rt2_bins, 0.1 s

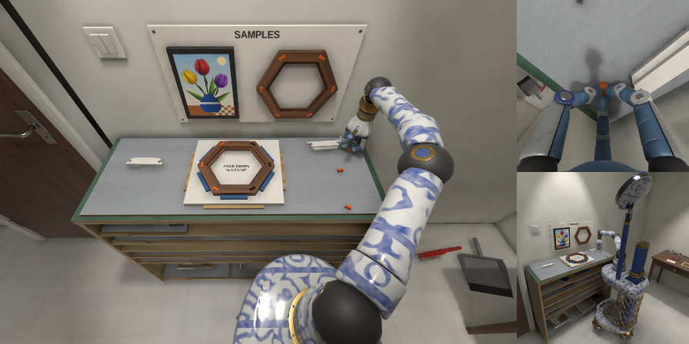R 639 -216 33, -1 0 -100, 94 33 0, 5, tips 0 -10 146, 10 6 146, -9 5 145. Base. Head 0 52. Camera 16 151 662, 62 0 -78, 0 -100 0

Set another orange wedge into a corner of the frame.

0 127 133 141 128 128 130 255 128 128 128 128 128 128 128 128 128 128 128 128 128 128
